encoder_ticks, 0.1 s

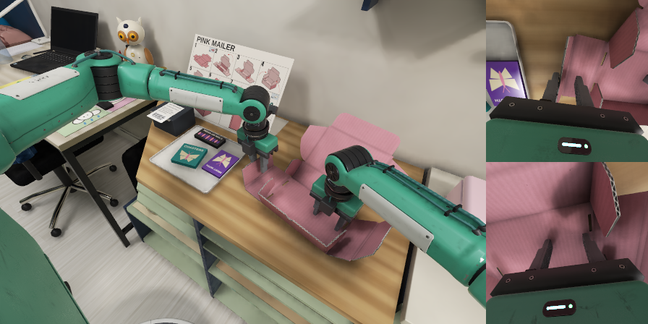R joints 82 29 -98 90 79 -77 69, 629 -118 15, 8 -1 -100, -11 -99 0, 55. L joints 83 32 -93 91 83 -77 56, 634 119 54, 7 -9 -99, -7 -99 8, 29. Torso joints 531. Base. Camera 201 -178 575, 55 46 -70, 65 -76 1
2985,2378,933,3073,2945,1173,2836,55,2990,2412,990,3088,2987,1171,2690,29,531,0,0,2048

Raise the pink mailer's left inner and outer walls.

2976,2372,923,3064,2933,1178,2842,56,2989,2371,977,3042,3002,1133,2667,28,530,0,0,2048
